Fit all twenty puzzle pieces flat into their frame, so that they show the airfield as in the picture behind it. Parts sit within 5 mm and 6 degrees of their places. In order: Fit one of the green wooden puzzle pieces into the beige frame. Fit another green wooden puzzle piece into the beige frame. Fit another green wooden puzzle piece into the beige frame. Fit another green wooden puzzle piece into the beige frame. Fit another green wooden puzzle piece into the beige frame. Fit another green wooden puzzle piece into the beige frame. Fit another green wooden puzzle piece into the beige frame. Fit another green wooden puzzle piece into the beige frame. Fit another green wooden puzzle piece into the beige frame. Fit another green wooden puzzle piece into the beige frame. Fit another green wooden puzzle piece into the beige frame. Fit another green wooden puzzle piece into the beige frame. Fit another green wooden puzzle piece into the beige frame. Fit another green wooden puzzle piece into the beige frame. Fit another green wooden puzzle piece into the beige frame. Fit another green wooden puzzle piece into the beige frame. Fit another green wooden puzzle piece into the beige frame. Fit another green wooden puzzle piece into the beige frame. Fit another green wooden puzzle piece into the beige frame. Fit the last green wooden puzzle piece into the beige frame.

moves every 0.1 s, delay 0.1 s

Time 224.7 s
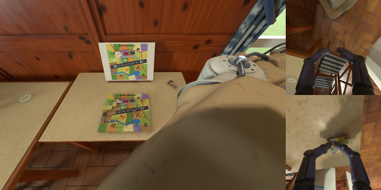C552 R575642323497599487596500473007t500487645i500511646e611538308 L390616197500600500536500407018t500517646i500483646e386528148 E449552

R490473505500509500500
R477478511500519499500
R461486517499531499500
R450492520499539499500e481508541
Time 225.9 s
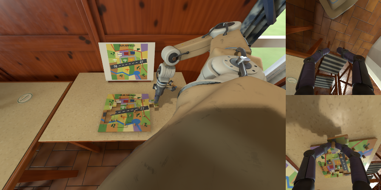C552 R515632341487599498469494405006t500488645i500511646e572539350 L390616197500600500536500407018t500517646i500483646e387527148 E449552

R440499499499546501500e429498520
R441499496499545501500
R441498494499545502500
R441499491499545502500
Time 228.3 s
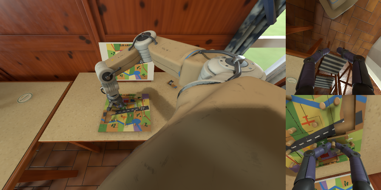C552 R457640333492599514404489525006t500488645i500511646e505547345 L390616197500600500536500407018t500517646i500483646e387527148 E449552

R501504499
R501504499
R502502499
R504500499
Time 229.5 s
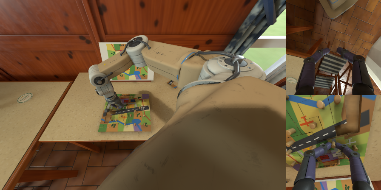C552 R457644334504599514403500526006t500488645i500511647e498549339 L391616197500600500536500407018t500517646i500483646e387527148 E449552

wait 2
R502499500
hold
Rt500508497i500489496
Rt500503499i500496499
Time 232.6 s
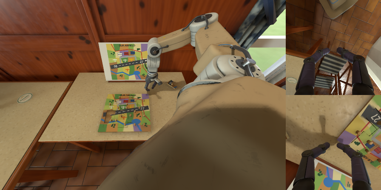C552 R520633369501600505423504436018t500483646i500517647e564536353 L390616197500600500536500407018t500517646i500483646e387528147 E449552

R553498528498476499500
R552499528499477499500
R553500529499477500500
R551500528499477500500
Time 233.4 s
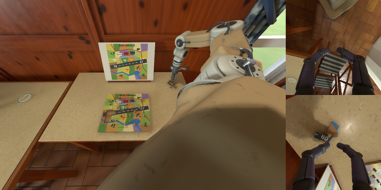C552 R561636391500600500474499403018t500483646i500517647e577539347 L390615197500600500536500407018t500517646i500483646e386527148 E449552

R507509503501496500500
R502502500501499500500
hold
hold
hold
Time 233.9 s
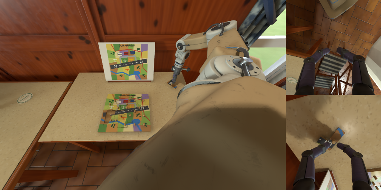C552 R563639392500600500477500403018t500483646i500517647e576540348 L390615197500600500536500407018t500517646i500483646e387527147 E449552

hold
R499498498
R498498498
hold
R499499498
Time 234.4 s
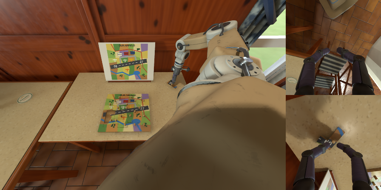C552 R562639392500600500477500403018t500483646i500517647e576540348 L390615197500600500536500407018t500517646i500483646e387527148 E449552

hold
hold
R501504498
R501510498
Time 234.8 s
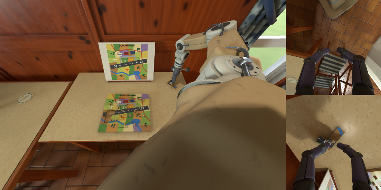C552 R562640392500600500477500403018t500483646i500517647e576540348 L390615197500600500536500407018t500517646i500483646e387527148 E449552

R500512498
R500510499
R500506499
R500504499e497505501
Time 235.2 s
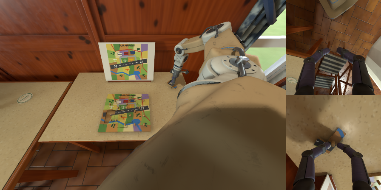C552 R562645391500600500477500403018t500483646i500517647e574541349 L390615197500600500536500407018t500517646i500483646e387527147 E449552

Re499504500
hold
hold
hold
hold
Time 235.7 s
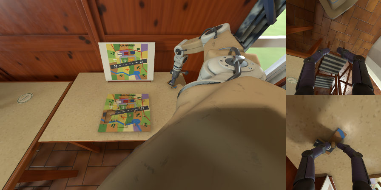C552 R562646392500600500477500403018t500483646i500517647e574542349 L390615197500600500536500407018t500517646i500483646e387527147 E449552

hold
R501498499
hold
R501498498
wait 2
Rt500504500i500495500
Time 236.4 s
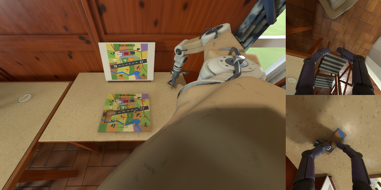C552 R562646391500600500477500403018t500483646i500517647e574542348 L390615197500600500536500407018t500517646i500483646e387527148 E449552

hold
Rt500504500i500495500
Rt500505500i500494500
Rt500501500i500499499
Rt500504498i500493497
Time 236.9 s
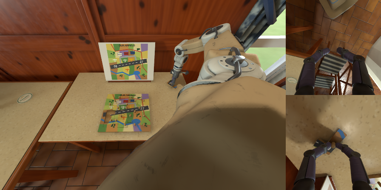C552 R562646391500600500477500403009t500487646i500512647e574542348 L390615197500600500536500407018t500517646i500483646e387527148 E449552

Rt500507496i500487494
Rt500510495i500483492
R500496499i500484493
R500485499t500510496
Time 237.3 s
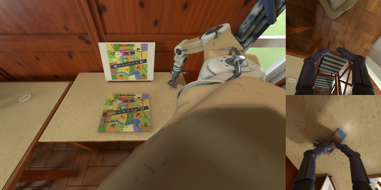C552 R562645391500600500477500403007t500488645i500511646e574542348 L390615197500600500536500407018t500517646i500483646e387527147 E449552

R499475499
R493472495500501500500
R484474489500503499500
R470482480500505499500
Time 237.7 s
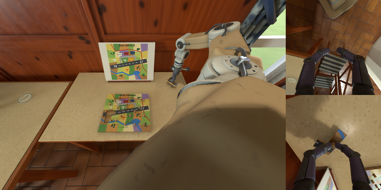C552 R557634389501600501474501403006t500488645i500511646e579539346 L390615197500600500536500407018t500517646i500483646e386527148 E449552

R456489472499508499500
R448493467499509499500
R447496466499509499500
R445497464499509499500
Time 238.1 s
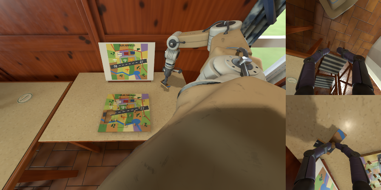C552 R538632377502600501463501407006t500488645i500511646e575538348 L390616197500600500536500407018t500517646i500483646e387527148 E449552

R445498464499510499500
R446498465499510499500
R446499465498509499500e451499514
R446499466498509499500
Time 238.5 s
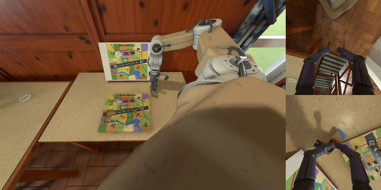C552 R512631361505600499450502414006t500488645i500511646e558538354 L390615197500600500536500407018t500517646i500483646e387527148 E449552

R446498465499510499500
R446498465499510499500e440498502
R447499466499510499500e440494496
R446499466499510500500e439493491
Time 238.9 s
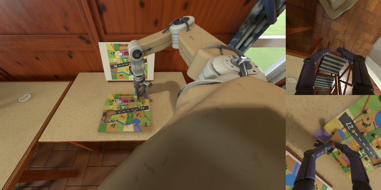C552 R491632348507600497439502421006t500488645i500511646e533538355 L390616197500600500536500407018t500517646i500483646e387527148 E449552

R446499465499509500500e439497486
R447498466499509499500e442501480
R448498467499510499500e443501475
R447499467499510500500e445500470
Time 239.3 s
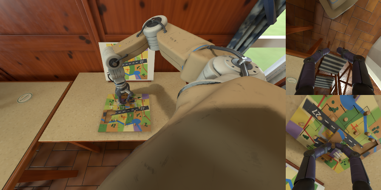C552 R467632333508600495428502431006t500488645i500511646e508537347 L390616197500600500536500407018t500517646i500483646e387527147 E449552

R449500468499509500500
R453501470499508500500
R460502474499507500500
R473505482500505500500
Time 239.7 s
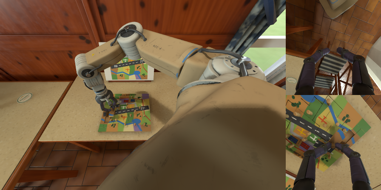C552 R447632321509599492420503440006t500488645i500511646e489539332 L391615197500600500536500407018t500517646i500483646e388527148 E449552

R485508490500503501500
R494512495
R499513499
R501507500
